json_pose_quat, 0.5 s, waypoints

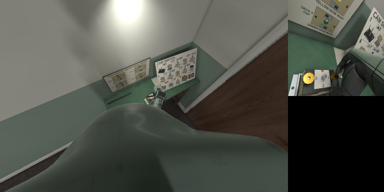R 523 -231 73, 3 -1 -100, 95 -31 3, 9, tips 22 36 128, 24 74 130, 8 54 84, -13 49 75. Camera 91 -15 965, 44 -10 -89, -22 -98 0
{"arm": {"position": [0.523, -0.231, 0.073], "rotation": [0.014, 0.808, 0.589, 0.009], "gripper": 0.009, "thumb": [0.022, 0.036, 0.128], "index": [0.024, 0.074, 0.130], "middle": [0.008, 0.054, 0.084], "ring": [-0.013, 0.049, 0.075]}}

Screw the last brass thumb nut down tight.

{"arm": {"position": [0.523, -0.229, 0.072], "rotation": [0.013, 0.808, 0.589, 0.008], "gripper": 0.006, "thumb": [0.008, 0.039, 0.128], "index": [0.038, 0.073, 0.130], "middle": [0.008, 0.054, 0.083], "ring": [-0.014, 0.049, 0.075]}}
